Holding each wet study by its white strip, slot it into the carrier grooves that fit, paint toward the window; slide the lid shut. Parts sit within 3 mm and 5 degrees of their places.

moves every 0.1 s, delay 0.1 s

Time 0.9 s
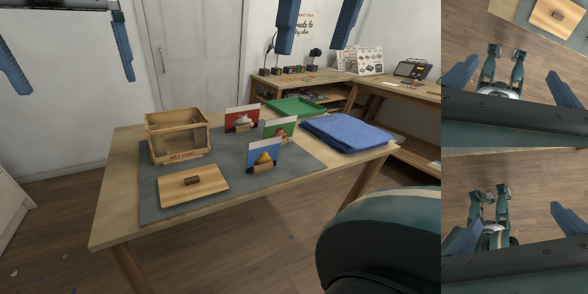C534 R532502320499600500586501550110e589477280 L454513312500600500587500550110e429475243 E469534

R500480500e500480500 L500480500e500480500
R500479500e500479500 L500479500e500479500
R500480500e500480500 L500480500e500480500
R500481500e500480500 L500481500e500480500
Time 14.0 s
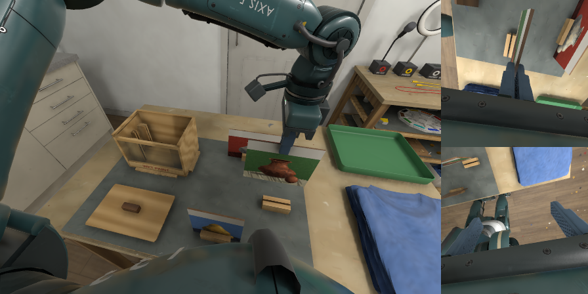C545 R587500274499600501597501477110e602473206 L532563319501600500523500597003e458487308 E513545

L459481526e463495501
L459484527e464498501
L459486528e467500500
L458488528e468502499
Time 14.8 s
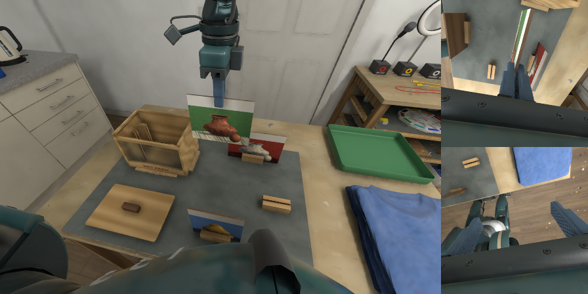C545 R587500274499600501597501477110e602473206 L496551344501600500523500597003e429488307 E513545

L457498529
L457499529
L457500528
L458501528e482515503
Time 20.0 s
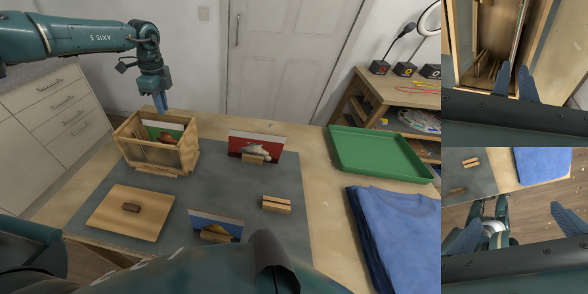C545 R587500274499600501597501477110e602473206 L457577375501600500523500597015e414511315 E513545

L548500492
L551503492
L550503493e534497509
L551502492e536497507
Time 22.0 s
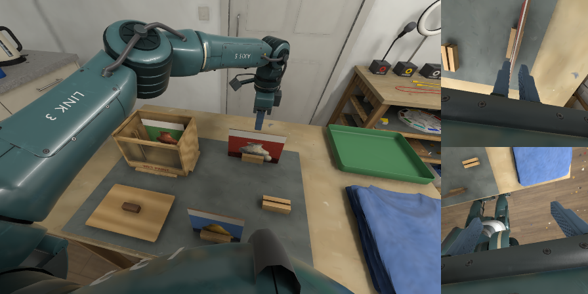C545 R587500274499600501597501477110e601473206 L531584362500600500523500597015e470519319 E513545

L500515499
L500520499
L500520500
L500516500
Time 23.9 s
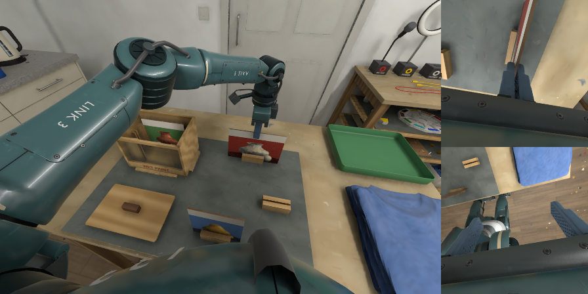C545 R587500274499600501597501477110e601473206 L531594361500600499523500597003e470524320 E513545

L500454500
L497450499e497473495
L492449500e493471494
L485450501
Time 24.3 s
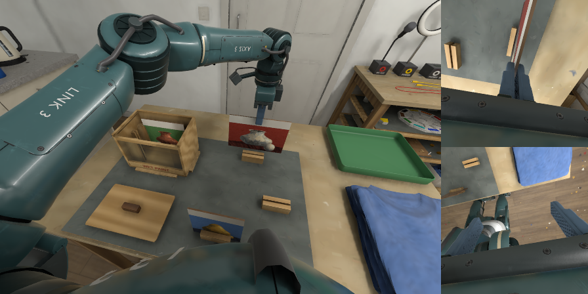C545 R587500274499600501597501477110e601473206 L531575361500600500523500597003e468513318 E513545

L477455501
L470461501
L461470501
L454477502
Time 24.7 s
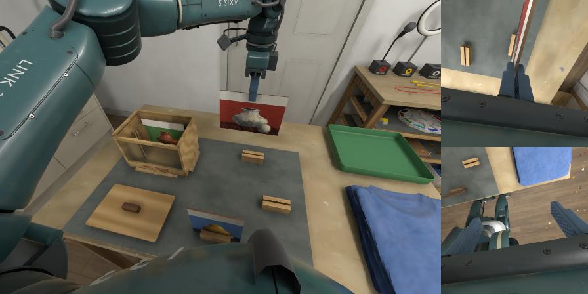C545 R587500274499600501597501477110e601473206 L520556362500600500523500597003e457503317 E513545

L450485502
L449491502
L449495502e456493493
L448497502
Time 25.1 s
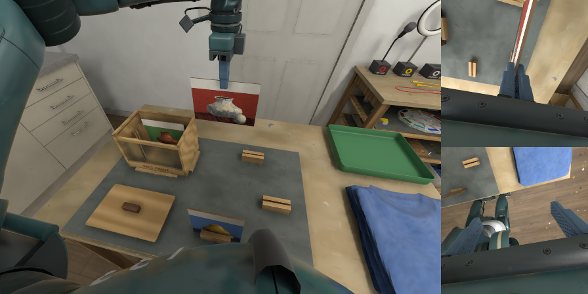C545 R587500274499600501597501477110e602473206 L498550363501600500523500597003e436499316 E513545

L448499502
L447500502
L448500502
L448501502
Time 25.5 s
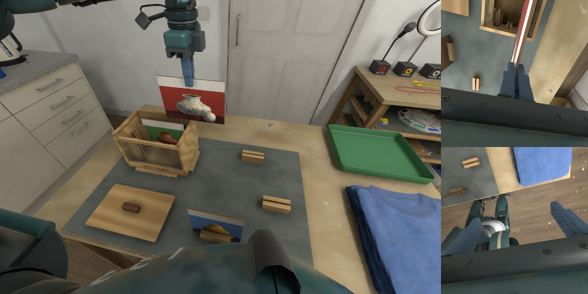C545 R587500274499600501597501477110e602473206 L475550364501600500523500597003e418500312 E513545

L449501502e468504486
L451500502e471504486
L460500501e477505489
L470500500e484504492
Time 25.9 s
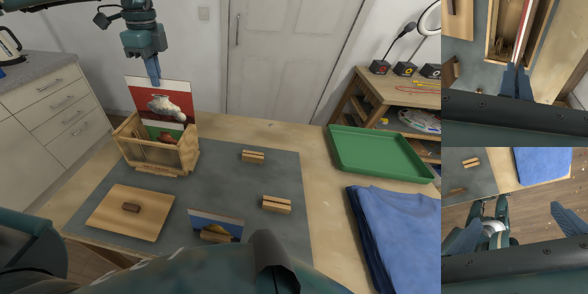C545 R587500274499600501597501477110e602473206 L454550365501600500523500597003e406502306 E513545

L484500500
L496500500
hold
hold
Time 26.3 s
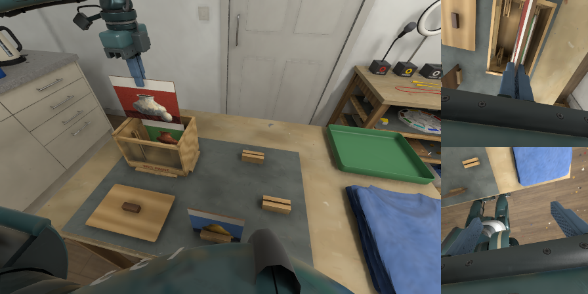C545 R587500274499600501597501477110e602473206 L448550365500600500523500597003e403503305 E513545

L501506501
L501512501
L500519501
L500523501
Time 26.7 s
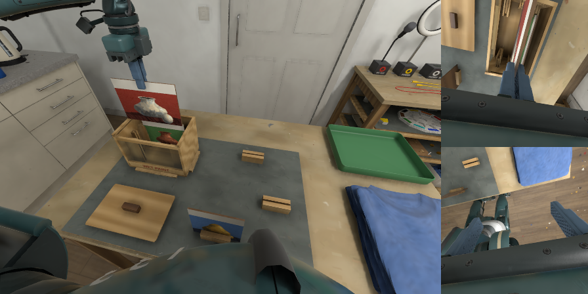C545 R587500274499600501597501477110e602473206 L448554366500600500523500597003e403504305 E513545

L500524500
L500521500
L500516500
L500513500
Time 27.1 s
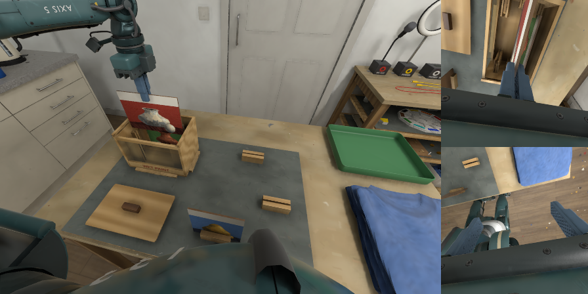C545 R587500274499600501597501477110e602473206 L448564366500600500523500597003e402508306 E513545

L500510500
L500508500
L500505500
hold
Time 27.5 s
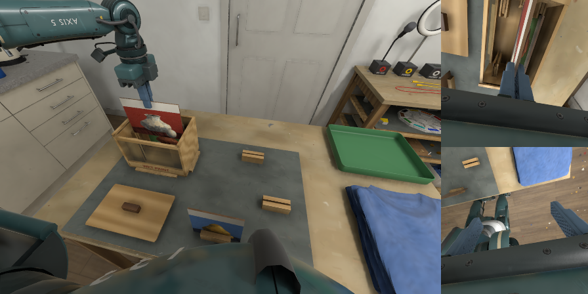C545 R587500274499600501597501477110e602473206 L448568366500600500523500597003e401509307 E513545

hold
hold
L500510500
L500521500e500504502
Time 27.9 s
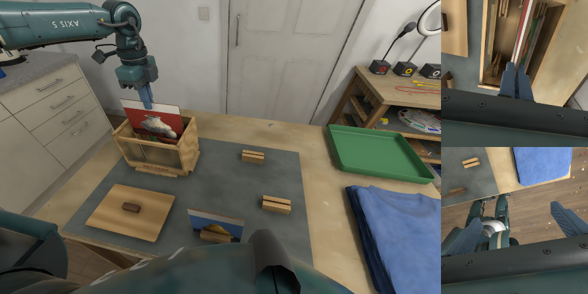C545 R587500274499600501597501477110e601473206 L448570366500600500523500597003e401510307 E513545

L500530500
L500532500
L499533500
L500531500
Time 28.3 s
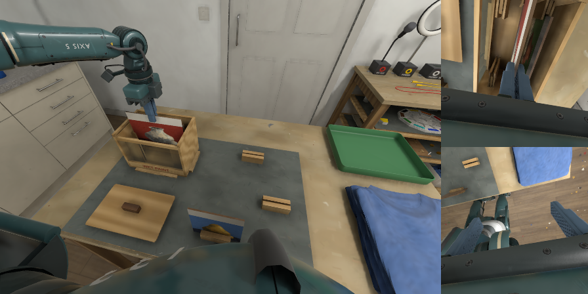C545 R587500274499600501597501477110e602473206 L448583366500600500523500597003e401514308 E513545

L500525500
L500518500
L500511500
L500507500
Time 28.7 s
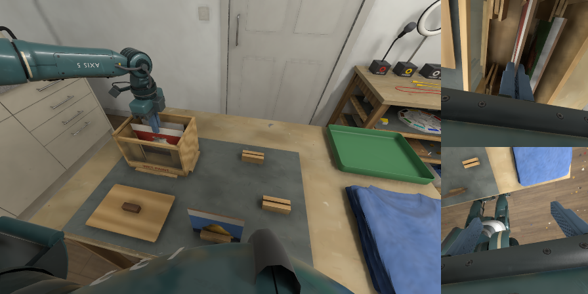C545 R587500274499600501597501477110e602473206 L448592366500600500523500597003e401518310 E513545

hold
hold
L500500500500500500521
hold
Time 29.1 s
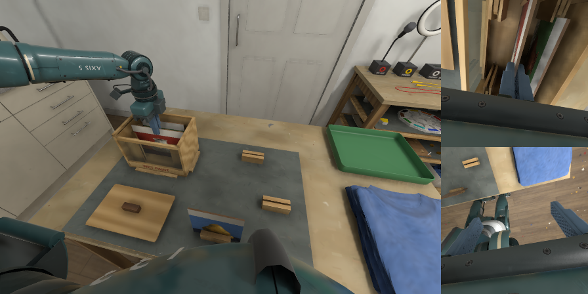C545 R587500274499600501597501477110e602473206 L448593366500600500523500597008e401518310 E513545

hold
hold
hold
hold
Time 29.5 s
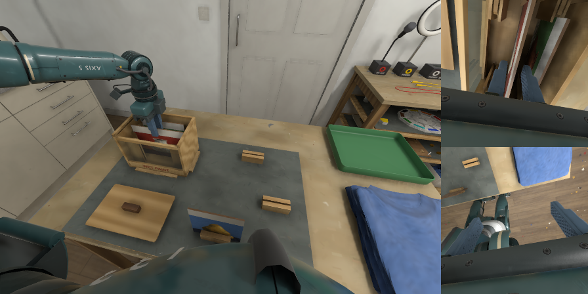C545 R587500274499600501597501477110e602473206 L448593366500600500523500597024e401518310 E513545

hold
L500484500
L501468499
L505463494e499483494
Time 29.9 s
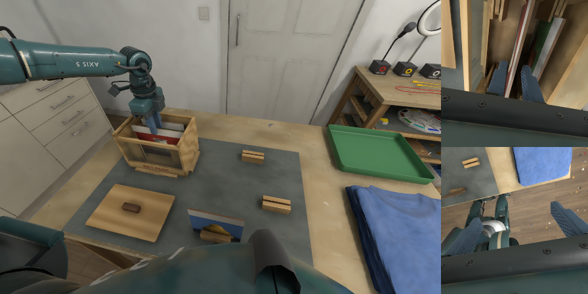C545 R587500274499600501597501477110e602473206 L448586366501600500523500597024e401516309 E513545

L508467488
L515478478
L522489469
L527497462
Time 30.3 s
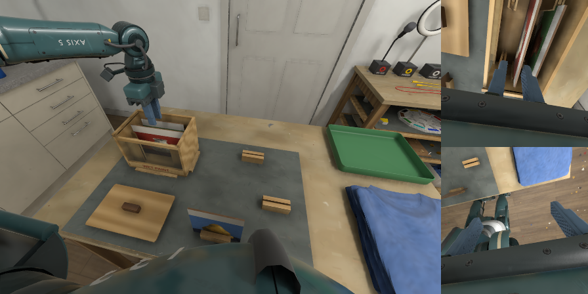C545 R587500274499600501597501477110e602473206 L454576357500600500523500597024e399511306 E513545

L530501458
L531502456e504491499
L531502456e508489501
L531502456
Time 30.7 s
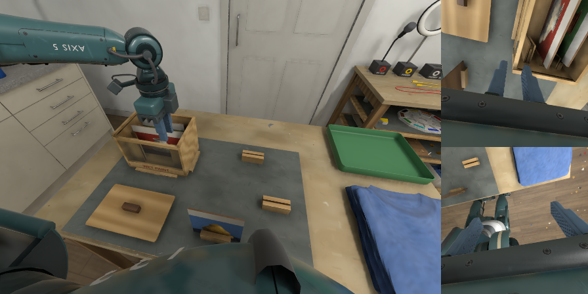C545 R587500274499600501597501477110e602473206 L467576338500600500523500597024e401507305 E513545

L531502456
L531502457
L531503456
L531506456e528488510
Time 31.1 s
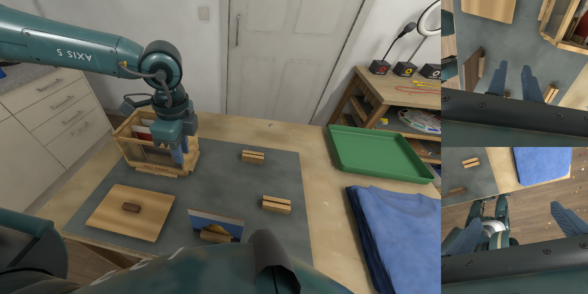C545 R587500274499600501597501477110e602473206 L480578318500600500523500597024e408503308 E513545

L531508457e533486510
L531509458e538488511
L529511460e540492511
L524512466e537495509
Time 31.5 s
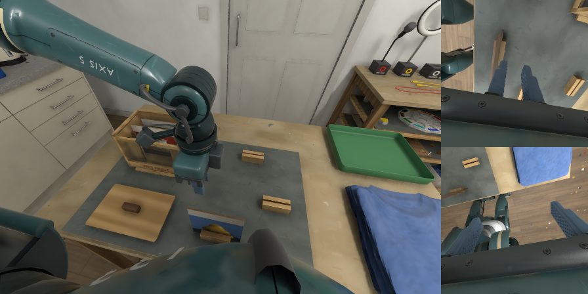C545 R587500274499600501597501477110e601473206 L493582300500600500523500597024e425498313 E513545

L517509475500500499500
L509505486
hold
hold
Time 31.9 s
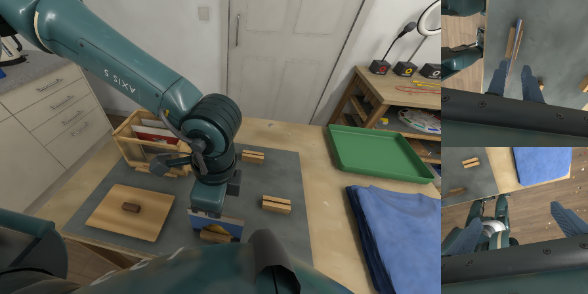C545 R587500274499600501597501477110e601473206 L497584293500600500523500597024e433497314 E513545

hold
L500508499
L500515498
L499519499
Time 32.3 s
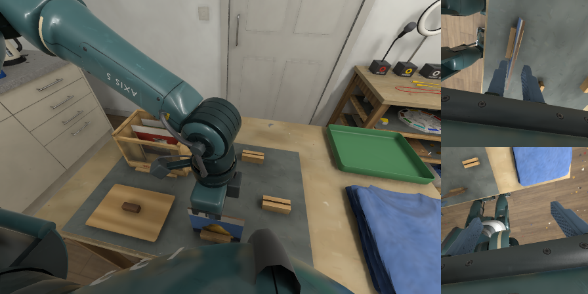C545 R587500274499600501597501477110e601473206 L497587292500600500523500597024e434498315 E513545

L499519500
L499515500
L500511500
L500506500
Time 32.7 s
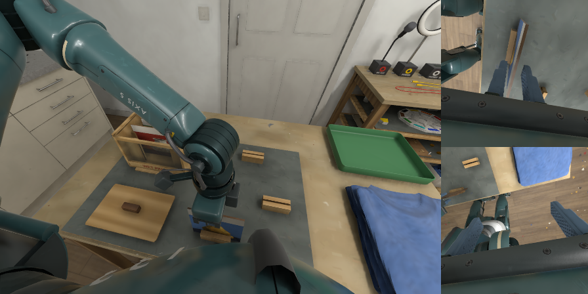C545 R587500274499600501597501477110e602473206 L497594292500600500523500597024e436502317 E513545

hold
hold
L500499500500500500476
hold
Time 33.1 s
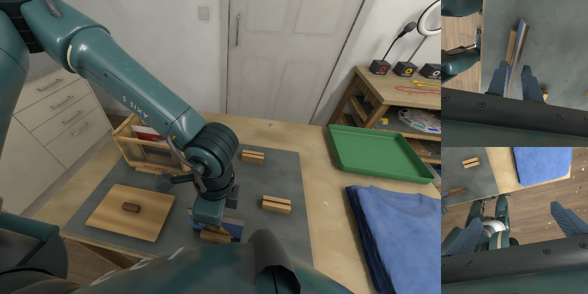C545 R587500274499600501597501477110e602473206 L497594292501600500523500597019e437502317 E513545

L500500500
hold
hold
hold
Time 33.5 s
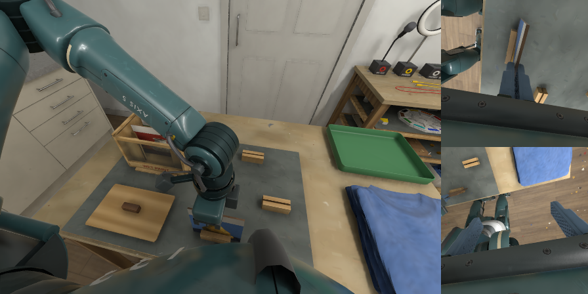C545 R587500274499600501597501477110e601473206 L497594292501600500523500597003e437502317 E513545

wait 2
L500484500
L500467500e488482489
L498456502e482479485
L495454506e476483485
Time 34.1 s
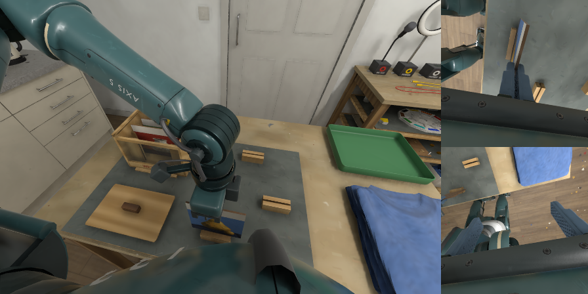C545 R587500274499600501597501477110e601473206 L497582293500600500523500597003e431496313 E513545

L488459515e469491486
L481466524e463498486
L474473530e461505486
L470476535e462508486
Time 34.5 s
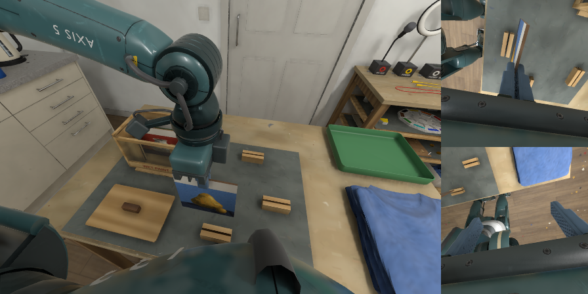C545 R587500274499600501597501477110e602473206 L489567302501600500523500597003e416494307 E513545

L468477537e465509486
L468478537500500501500e471509487
L468479538e476510488
L468481539e480510490
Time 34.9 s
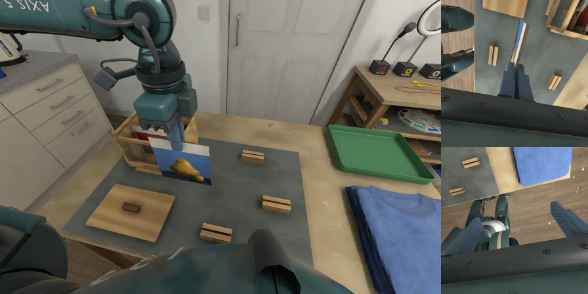C545 R587500274499600501597501477110e602473206 L476557318501600499524500597003e402499302 E513545

L467484540e483509492
L466488541e487508494
L466491541e490508496
L467493540500500500500e494507498
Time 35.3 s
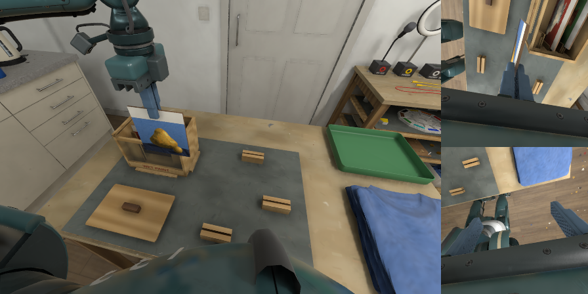C545 R587500274499600501597501477110e602473206 L461551336501600499524500597003e396503299 E513545

L466495541
L468498539
L473500533
L480501524
